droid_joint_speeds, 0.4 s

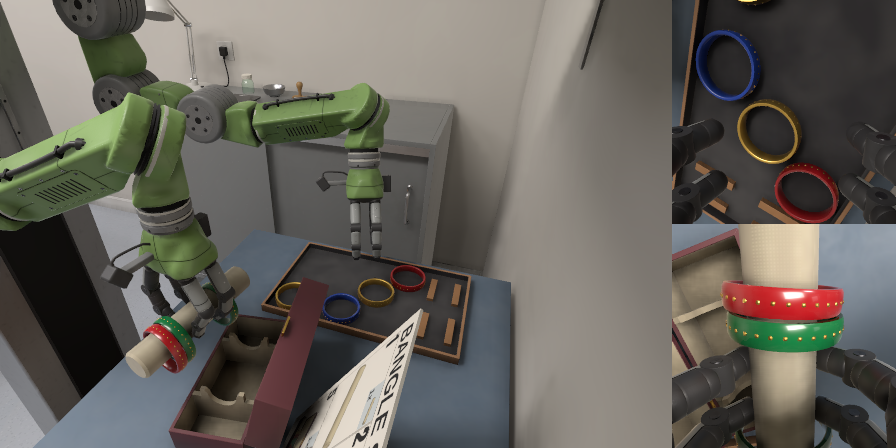R joints -12 -35 96 50 122 145 -37, 441 -119 141, 0 0 -100, -99 15 0, 32, tips 18 -24 146, 18 24 145, -18 24 145, -18 -24 146. L joints 8 2 67 31 58 -116 -38, 596 187 91, 14 -31 -94, -29 90 -34, 75, tips 19 46 147, 18 -45 147, -18 -45 147, -18 45 147. Torso joints 734. Base. Camera 770 -428 536, -30 79 -53, 94 35 -1

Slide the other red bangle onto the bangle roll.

[0.00, 0.00, -0.01, 0.02, -0.02, 0.03, -0.35, 0.86, 0.000, 0.000, 0.000, 0.000, 0.000, 0.000, 0.000, 0.000, 0.000, 0.000, 0.000, 0.000, -0.18, 0.57, -0.45, -0.21, -0.77, 0.11, 0.14, 0.40, 0.000, 0.000, 0.000, 0.000, 0.000, 0.000, 0.000, 0.000, 0.000, 0.000, 0.000, 0.000, 0.000, 0.000, 0.000, 0.000]
